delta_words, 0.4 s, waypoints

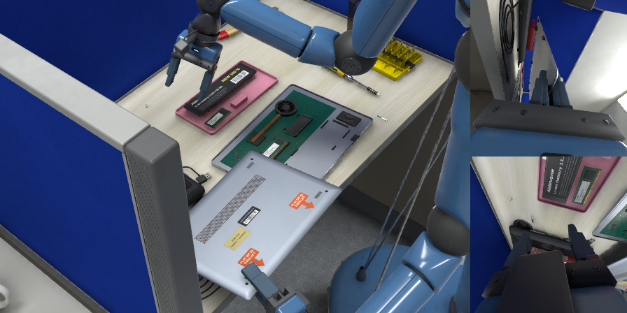R -166 1117 1317, -34 92 -19, 90 26 -36, 70. L -28 1141 812, -61 -17 78, 9 -99 -14, 11. Base. Camera 1229, -4 72 70, 100 5 0

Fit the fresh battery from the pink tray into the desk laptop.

R right 70 down 22 away 93 tipnear 14 cw 18 tipright 9 L right 0 tipaway 0 close 11 B500500500
